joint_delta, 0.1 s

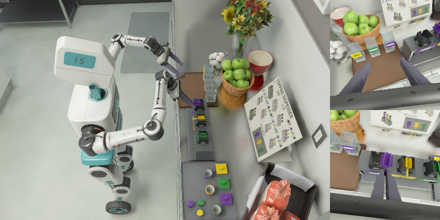R joints 100 -3 -81 81 64 -96 81, 546 80 1116, 57 -2 -82, -2 -100 1, 6. L joints 65 81 -41 124 78 -72 30, 506 331 1143, 70 -15 -70, -21 -98 0, 85. Torso joints 397. Base. Camera 435 -870 2283, -2 61 -79, 100 -2 -4

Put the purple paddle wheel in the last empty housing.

R493449486417483536476494 L501499501500501499500500 B500500500
